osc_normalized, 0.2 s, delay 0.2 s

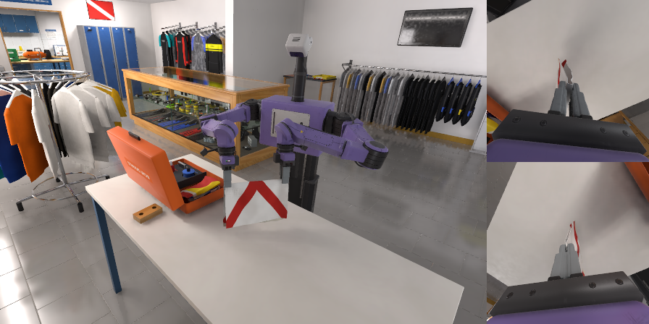R 585 -60 246, 12 11 -99, -73 -66 -16, 3. L 424 116 246, 11 11 -99, 73 67 16, 12. Base. Camera 1374 487 776, -78 -47 -41, -52 85 2

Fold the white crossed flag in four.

[-0.036, -0.066, 0.001, 0.017, -0.030, -0.193, 1.00, 0.119, 0.020, -0.001, 0.011, -0.026, -0.177, 0.87, 0.000, 0.000, 0.000]
